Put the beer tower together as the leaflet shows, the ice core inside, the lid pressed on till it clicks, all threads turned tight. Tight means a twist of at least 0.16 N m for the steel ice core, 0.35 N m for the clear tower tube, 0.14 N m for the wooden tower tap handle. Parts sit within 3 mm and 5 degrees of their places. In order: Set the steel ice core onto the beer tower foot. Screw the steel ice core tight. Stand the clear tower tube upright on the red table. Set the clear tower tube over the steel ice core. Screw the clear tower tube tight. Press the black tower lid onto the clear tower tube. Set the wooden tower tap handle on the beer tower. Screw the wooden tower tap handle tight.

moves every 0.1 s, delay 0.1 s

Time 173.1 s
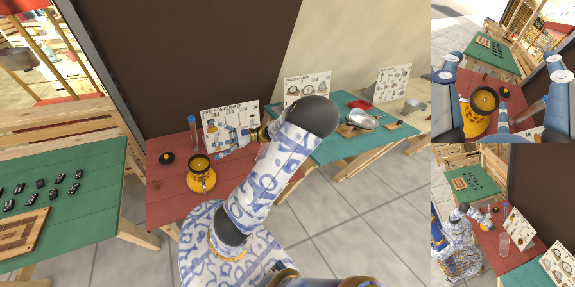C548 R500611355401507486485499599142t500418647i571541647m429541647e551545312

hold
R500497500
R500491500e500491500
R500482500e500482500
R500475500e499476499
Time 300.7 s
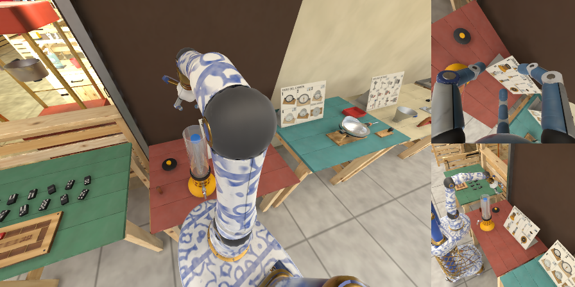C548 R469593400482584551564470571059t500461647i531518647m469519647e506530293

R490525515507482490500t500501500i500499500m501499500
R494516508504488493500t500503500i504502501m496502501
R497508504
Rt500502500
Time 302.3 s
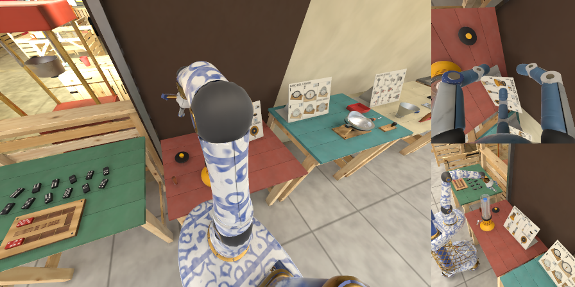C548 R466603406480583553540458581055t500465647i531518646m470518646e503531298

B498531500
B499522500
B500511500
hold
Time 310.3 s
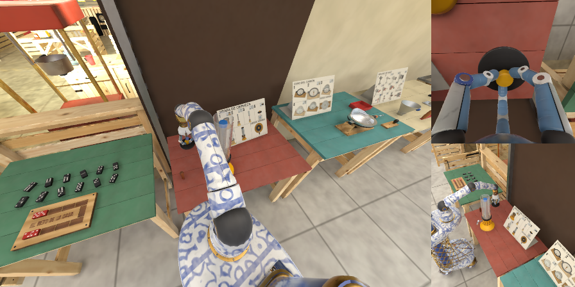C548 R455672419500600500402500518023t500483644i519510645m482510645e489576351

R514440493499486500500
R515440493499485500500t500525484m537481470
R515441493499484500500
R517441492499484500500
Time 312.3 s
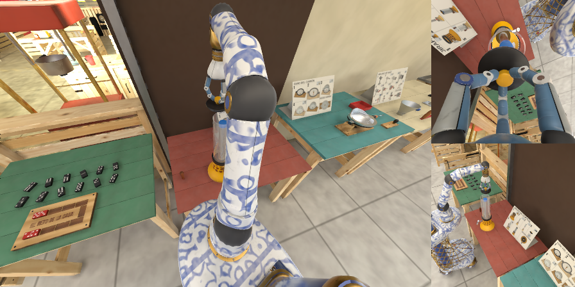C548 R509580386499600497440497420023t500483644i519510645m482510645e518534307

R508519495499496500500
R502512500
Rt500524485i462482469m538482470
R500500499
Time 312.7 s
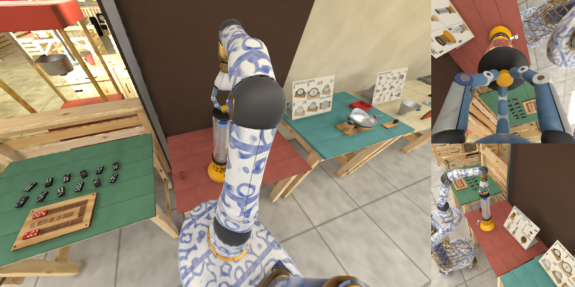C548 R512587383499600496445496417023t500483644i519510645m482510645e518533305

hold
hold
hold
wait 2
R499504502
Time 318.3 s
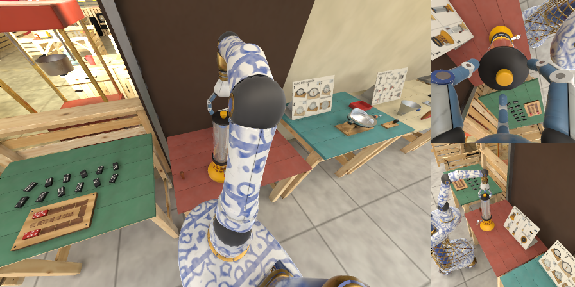C548 R512594385499600496444496417103t500440647i551530647m449530647e518533306

hold
Ri502501500
hold
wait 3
R500495500
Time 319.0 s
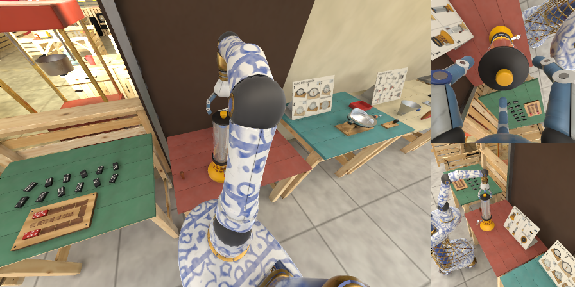C548 R512594385499600496444496417112t500436647i555532647m445532647e518533306

R500487500
R495478502502500500500
R487471505504500500500
R475471510507502501500
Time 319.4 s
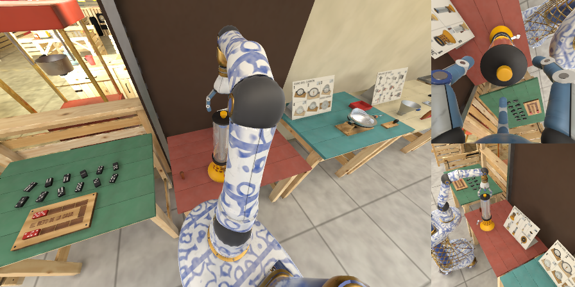C548 R510587385500600498444498417112t500436647i555532647m445532647e517533306

R464477515512504503500
R456486518518505505500
R454494519522505507500
R455503519523505509500
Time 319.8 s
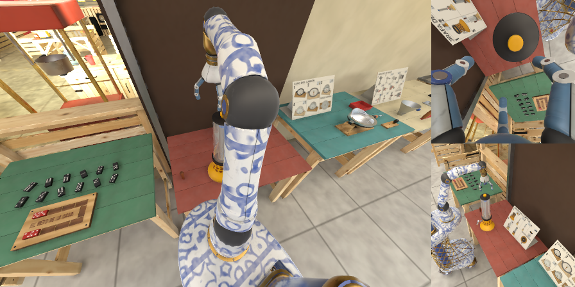C548 R495579393496598517440511421112t500436647i555532647m445532647e514532302

R457511520522505510500
R460519520520506510500
R462526519516506510500
R467530517512505509500
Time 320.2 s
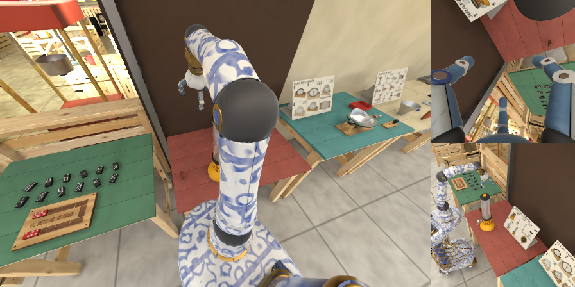C548 R477584402486588545432525431112t500436647i556532647m445532647e511530296

R472532515507504507500
R479528512503503506500
R485522509501503504500
R492514505
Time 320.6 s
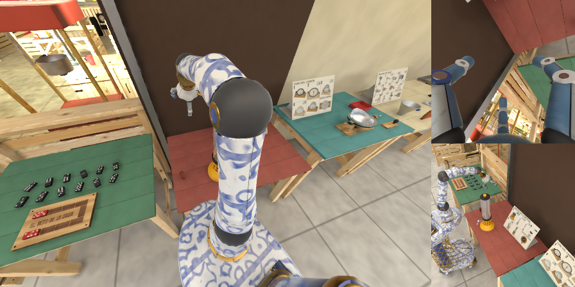C548 R466596408481583553426524437112t500436647i556532647m445532647e510532301

R497507502500501501500
R500501501500500501500
R500500500
hold
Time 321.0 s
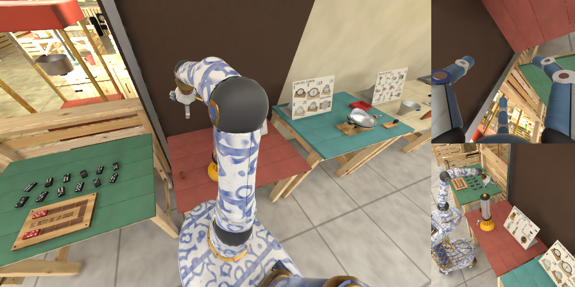C548 R465599409480582553425523438112t500436647i556532647m445532647e510532303

B498501500
B492504500
B483507500
B473511500
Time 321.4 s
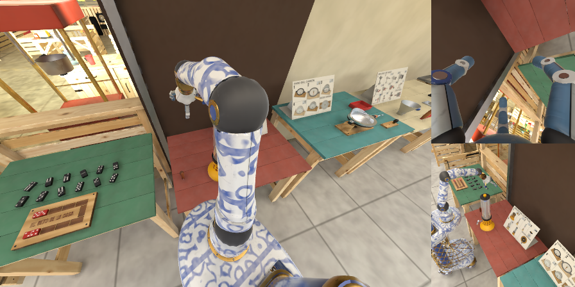C548 R465599409480582553425523438112t500436647i556532647m445532647e511532301

B465515500
B459518500
B453520501
R501499499 B449521501
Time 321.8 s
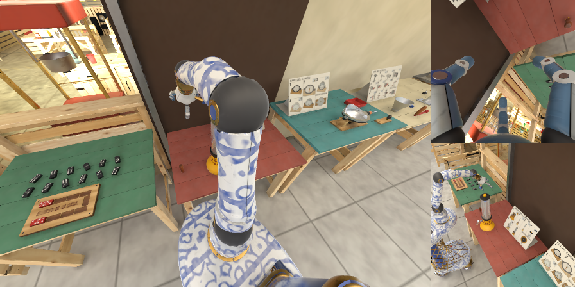C548 R465599409480582553425523438112t500436647i556532647m445532647e511532299

B448521500
B448522500
B450521500
B453519500
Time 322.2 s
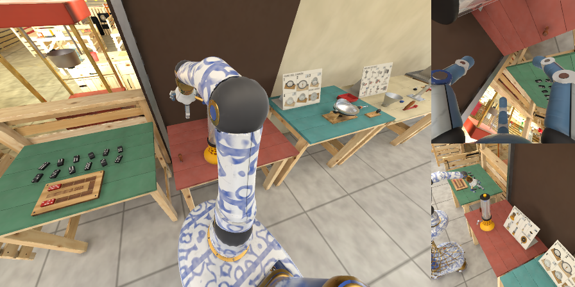C548 R465599409480582553425523438112t500436647i556532647m445532647e511532300

B459517501
B467514501
B474511500
B484507500
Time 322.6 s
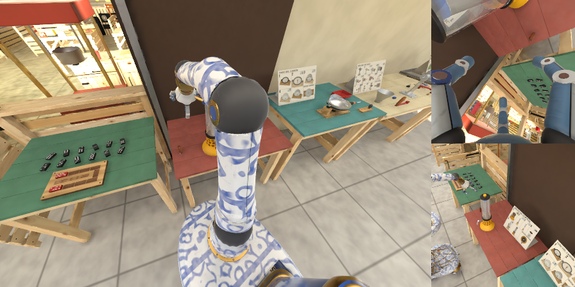C548 R465599409480582553425523438112t500436647i556532647m445532647e511532301

hold
hold
hold
hold
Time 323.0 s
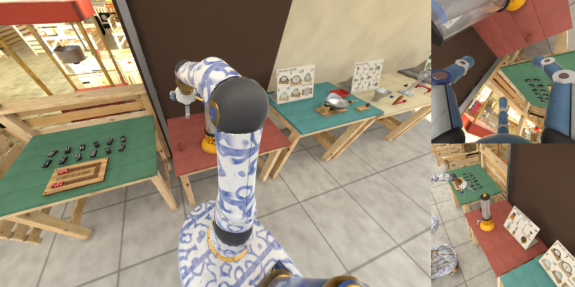C548 R465599409480582553425523438112t500436647i556532647m445532647e510532302

hold
hold
hold
hold
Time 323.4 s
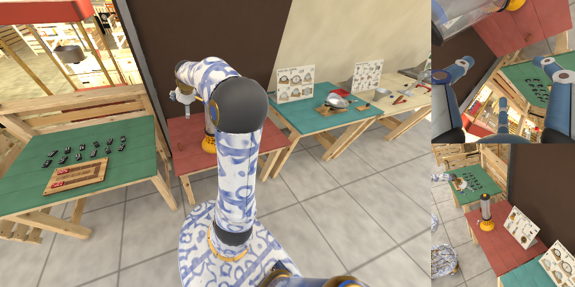C548 R465599409480582553425523438112t500436647i556532647m445532647e510532303

R495508503500501501500
R490518507500502503500
R484530511499503504500
R481538513499505505500
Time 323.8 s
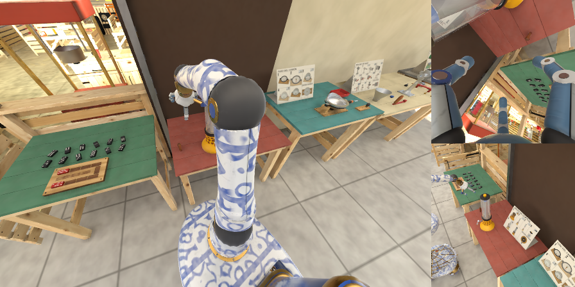C548 R461606412479582553423520439112t500436647i556532647m445532647e509534307

R478546515499506506500
R477551516499506507500
R477554517499506507500
R477555516498506507500
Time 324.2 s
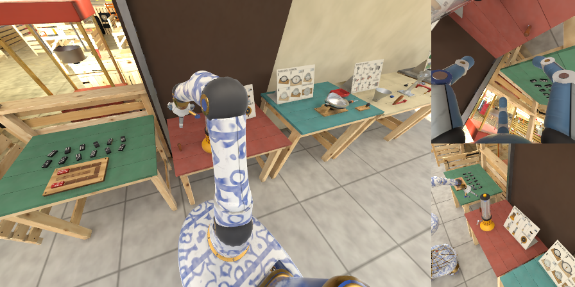C548 R451626418476581554417511446112t500436647i556532647m445532647e503541321

R478555515496505507500
R480555515493504508500
R482556516490503509500
R483557515488503510500
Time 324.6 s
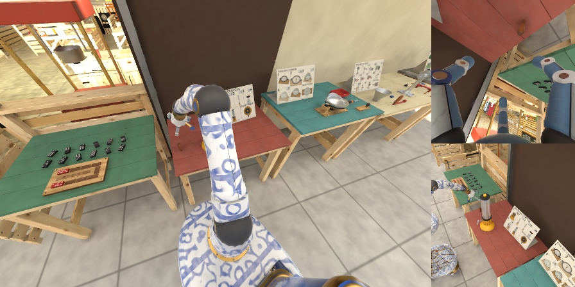C548 R443649424470583547413497450112t500436647i556532647m445532647e498554337

R485559514488503511500
R487557512490502511500
R491553509492502509500
R495547506494502507500
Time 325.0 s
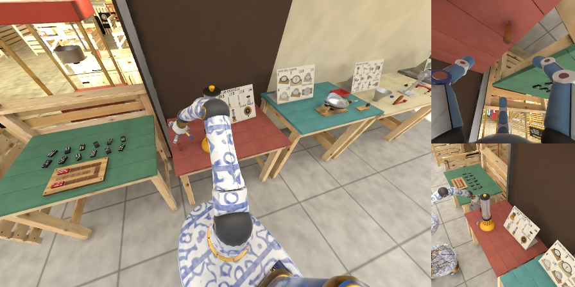C548 R437673429461585535413478456112t500436647i556532647m445532647e501574352

R498536503497501505500
R500525501499501503500
R501513500
hold
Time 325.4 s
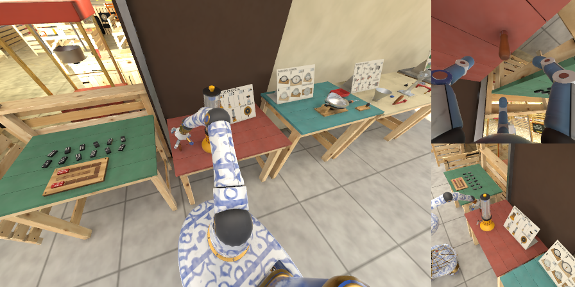C548 R436685429457584533414472458112t500436647i556532647m445532647e502583357

R501501500
hold
R500500500
hold
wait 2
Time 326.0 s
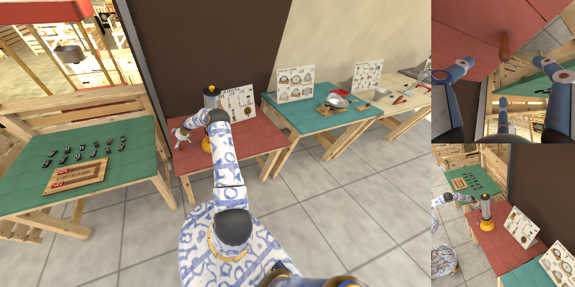C548 R436685429457584533414472458112t500436647i556532647m445532647e503583357

R500506500
R499513501
R499520501
R499523500
R500523500
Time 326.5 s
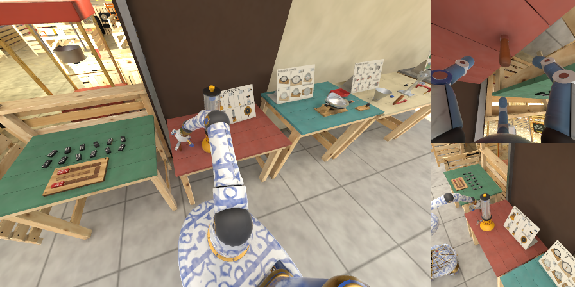C548 R436691429457584533414472458112t500436647i556532647m445532647e502589359

R500519500
R500514500
R500509500
R500504500
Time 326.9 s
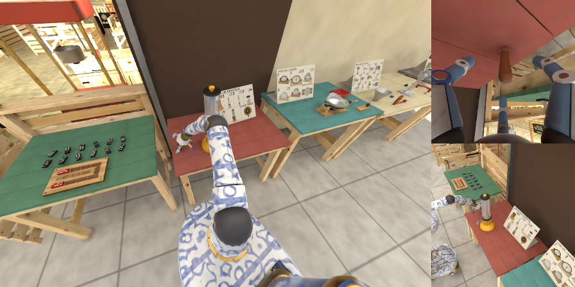C548 R436698429457584533414472458112t500436647i556532647m445532647e501594360

hold
hold
Rt500504500i498499500m502499500
R500500500t500509500i493496500m507496500
Rt500512500i490494500m510494500
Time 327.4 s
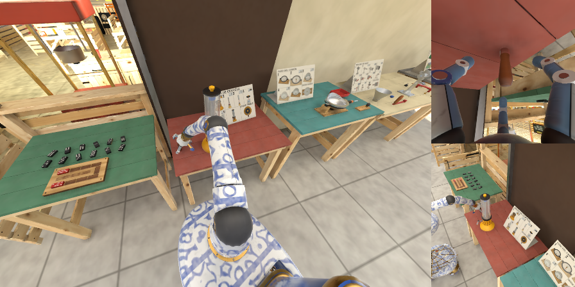C548 R436699429457584533414472458109t500438647i555532647m445531647e501594360

Ri490494500m510494500
Rt500505500i490494500m510494500
Rt500503500i490494500m510494500
Rt500504500i490494500m510494500
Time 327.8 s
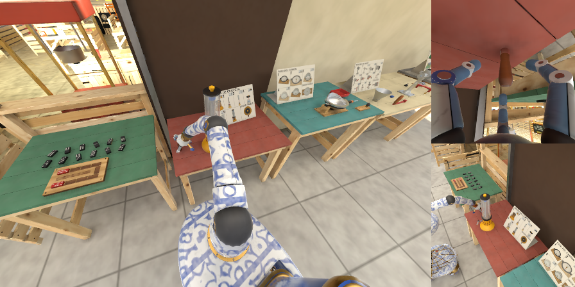C548 R436699429457584533414472458084t500449647i543525647m457524647e501594360

Rt500506500i490494500m511494500
Rt500510500i489494500m511494500
Rt500512500i490494500m510494500
Rt500512500i495497500m505497500
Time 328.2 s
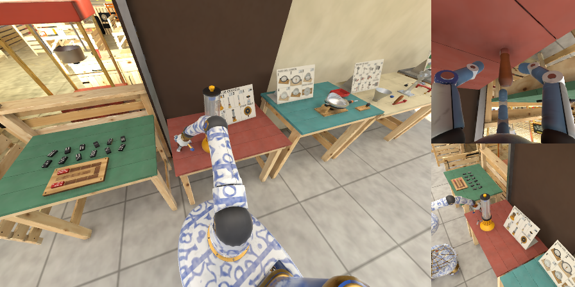C548 R436699429457584533414472458059t500457647i531518647m470517647e501594360

Rt500509500m501500500
Rt500509498i487493496m513493496
Rt500502500i498499500m502499500
Rt500505499i495497499m505497499
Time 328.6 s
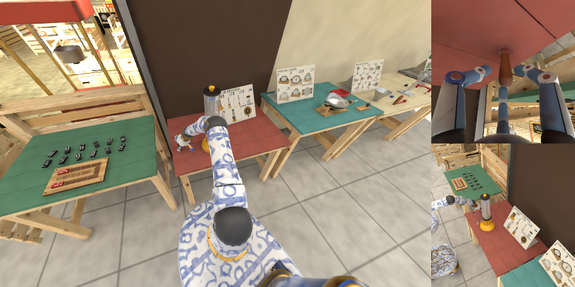C548 R436699429457584533414472458038t500470646i522513645m478513645e501594360

Rt500501501i504502502m495502502
Ri503502501m497502501
hold
hold
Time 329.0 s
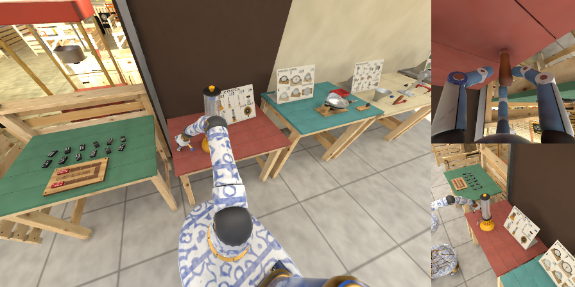C548 R436699429457584533414472458041t500471647i524514647m476514647e501594360

Rt500506500i494497500m506497500
Rt500511500i489494500m511494500
Rt500503499i498498499m502498499
Rt500505498i493496497m507496497
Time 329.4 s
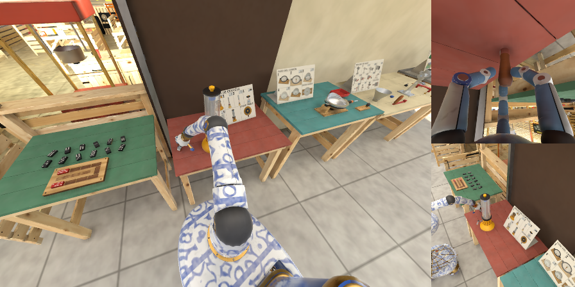C548 R436699429457584533414472458028t500479647i519511647m480511647e501594360

Rt500507496i489494494m512494494
Rt500511496i485492493m515492493
Ri486493493
Rt500507497
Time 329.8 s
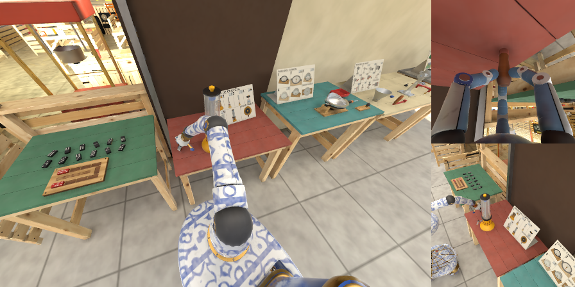C548 R436699429457584533414472458023t500482645i518509646m482508646e501594360

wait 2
R500490500
R501479499
R505465497500498500500
R512458494500496500500
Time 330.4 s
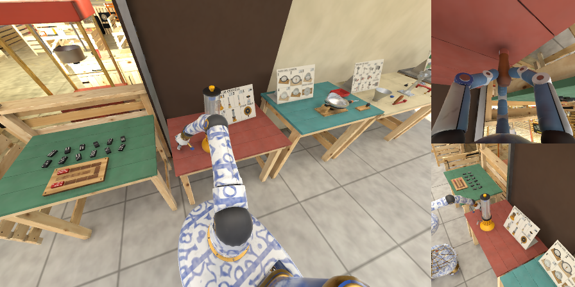C548 R436693429457584533414472458023t500482645i518509646m482508646e503588358

R525456489500493500500
R535458484500489500500
R543461481499487500500
R546464479499485499500
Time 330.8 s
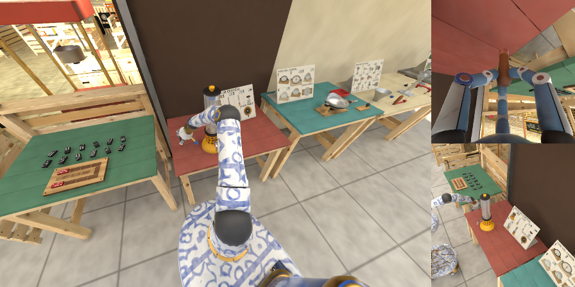C548 R447676424454584529419473448023t500482645i518509646m482508645e520575354

R548467479499484500500
R549469480500483500500e552489479
R551469481500483500500i486494493m514495493
R551470481499483500500
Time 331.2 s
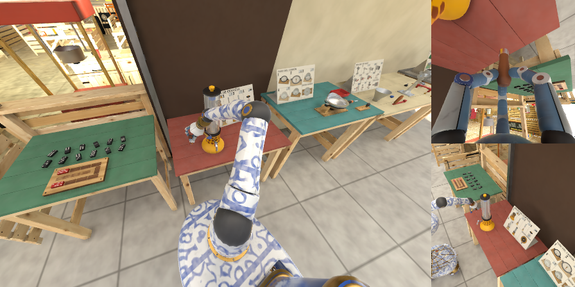C548 R466662415450584518432474432023t500482645i518509646m482508645e541568345

R553472485499483500500
R555475491499483500500
R556481502499484500500
R553490514500485500500m513496494
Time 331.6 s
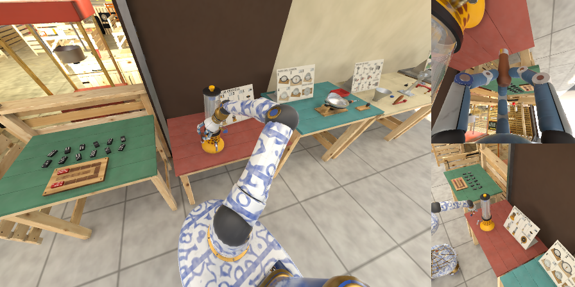C548 R488651409447585506449474418023t500482645i519509646m483509645e555569337

R543504524500488500500
R530516526499490500500
R516522518499493500500
R506521508500496500500
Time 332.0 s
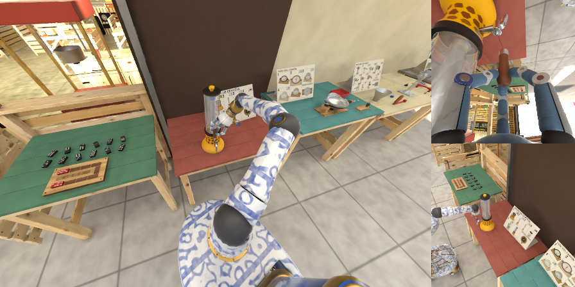C548 R504653418447585497463473411023t500482645i519509646m483509645e556582344

R502513502
R501505501i485495493
hold
hold
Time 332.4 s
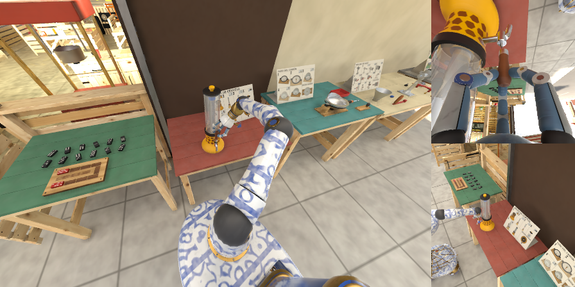C548 R505658419447585496465473410023t500482645i518509646m483509645e556584345

hold
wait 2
R498503501500499498500
R496505502501499496500
R495507502501500495500
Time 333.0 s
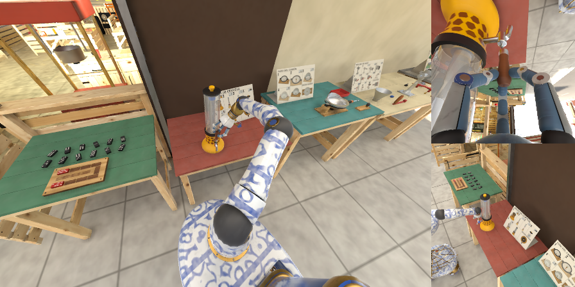C548 R505659419449586495465474410023t500482645i518509646m483509645e555584346

R496507501501500496500
hold
R499502500500500499500
hold
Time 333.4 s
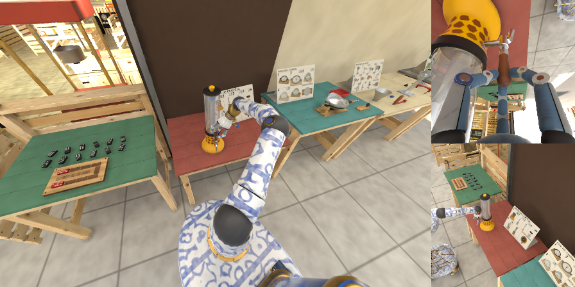C548 R504661420452588496464477410023t500482645i518509646m483509645e553583347

hold
R500499500
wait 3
R499500500
R499501500
